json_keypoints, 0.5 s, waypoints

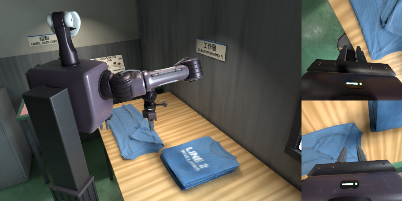R 351 -222 150, 0 0 -100, -85 -53 0, 30. L 290 64 139, 5 4 -100, 18 -98 -3, 29. Base. Camera -629 -617 842, 84 33 -44, 34 -94 -6
{"right": {"points": [351.9, -222.1, 269.5, 372.6, -208.7, 149.5, 330.3, -234.9, 149.6]}, "left": {"points": [284.1, 59.2, 259.0, 294.0, 39.7, 138.5, 285.1, 87.8, 139.9]}, "base": [0.0, 0.0, 0.000]}

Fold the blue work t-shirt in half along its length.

{"right": {"points": [372.6, -257.7, 224.8, 392.3, -242.2, 104.8, 353.2, -272.9, 104.7]}, "left": {"points": [237.1, -50.4, 230.6, 229.4, -72.0, 110.3, 248.2, -26.8, 111.0]}, "base": [0.2, 0.1, 0.000]}
